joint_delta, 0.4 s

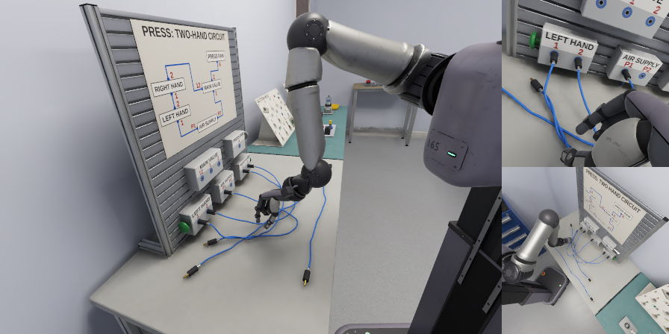R joints 118 4 14 126 29 58 28, 452 -110 70, 35 31 -88, 66 -75 1, 11, tips 12 23 104, 13 56 105, 5 37 63, -8 34 55. Torso joints 824. Base. Camera 437 380 479, 6 -90 -44, -100 -3 -8

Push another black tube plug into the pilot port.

R481570399542328517527501t500500500i500500500m500500500r500500500
